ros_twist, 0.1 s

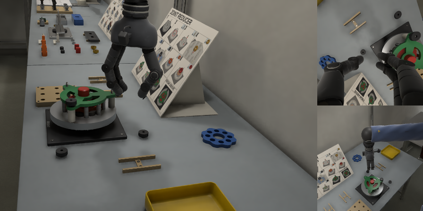R 564 -596 140, 0 0 -100, -58 81 0, 35, tips 0 -30 177, 15 28 178, -15 28 178. Base. Camera 141 -1259 450, 56 72 -41, 81 -58 8

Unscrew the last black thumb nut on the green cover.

twist: {linear: {x: -0.079, y: 0.039, z: 0.018}, angular: {x: 0.01, y: 0.03, z: -1.62}}
gripper: {position: 0.036}
thumb: {thumb_x: 0.000, thumb_y: 0.000, thumb_z: 0.000}
index: {index_x: 0.000, index_y: 0.000, index_z: 0.000}
middle: {middle_x: 0.000, middle_y: 0.000, middle_z: 0.000}
cmd_vel: {linear: {x: 0.000, y: 0.000}, angular: {z: 0.00}}
